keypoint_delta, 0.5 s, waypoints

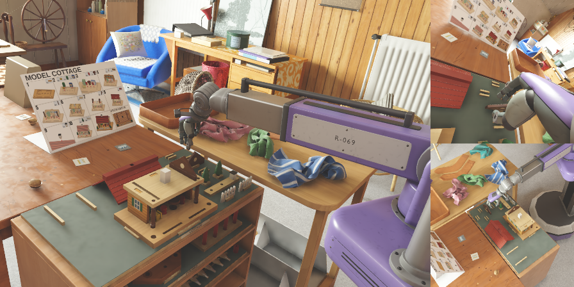R -41 549 1123, 2 100 -2, -41 2 91, 27, tips 15 27 122, 23 69 123, 7 69 123, -9 31 79, -18 32 70. Base. Camera 692, 5 43 90, 99 -10 0

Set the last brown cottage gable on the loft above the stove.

R534542570515502514475500495t500500500i500500500m500500500r500500499l500500500 B500500500
